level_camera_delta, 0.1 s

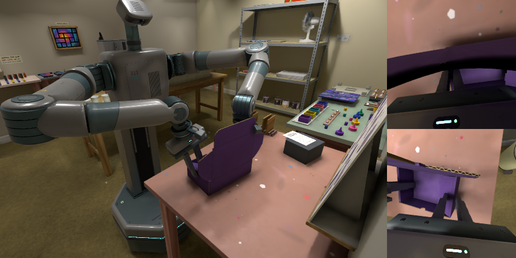R 4 456 569, 25 96 11, -79 27 -55, 27. L 175 510 685, 0 100 0, -82 0 -57, 10. Base. Camera 524, -1 45 89, 100 3 0

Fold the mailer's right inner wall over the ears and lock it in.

R503516498473503517499 L498517499501500500490 B500500500
